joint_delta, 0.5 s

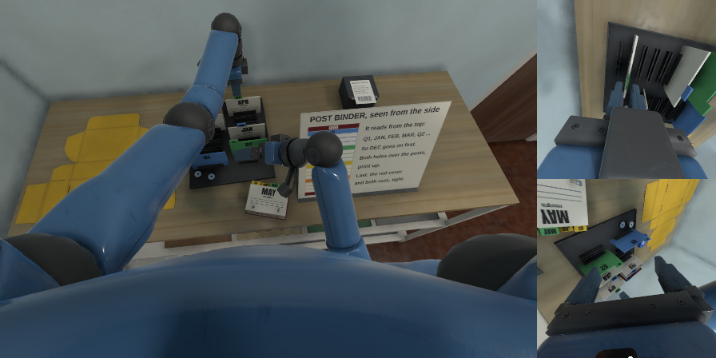R joints -22 -3 134 30 -92 25, 412 37 212, 31 66 -68, -26 75 61, 94. L joints -10 55 40 -1 -92 -72, 721 112 142, 5 1 -100, -99 -14 -5, 16. Torso joints 687. Base. Head 0 66. Camera 90 0 789, 41 0 -91, 0 -100 0

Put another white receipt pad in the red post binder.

R501506507501489506500 L500501510500489500500 T486 B500500500
